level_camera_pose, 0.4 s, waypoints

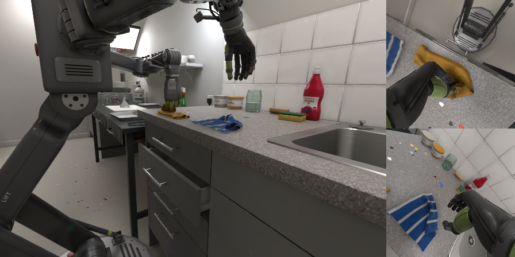R 134 -30 657, 1 100 0, 62 -1 79, 38, tips 15 20 124, 21 74 125, 4 73 126, -12 74 122, -28 76 109. L -116 104 928, -11 75 66, -13 -66 74, 1, tips 13 -36 126, 21 -52 126, 5 -53 126, -13 -47 122, -27 -49 109. Base. Camera 1052, 0 22 97, 100 -2 0
R533492414501600500562499579038t500500500i500500500m500500500r500500500l500500500 L471526482489575566487434574001t500500500i500500500m500500500r500500500l500500500 B500500500

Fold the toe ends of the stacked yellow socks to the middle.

Rt500499500i500500501m500499500 L471524480489575566487434574000t503482494i500505498m500501499r499494501l498495501
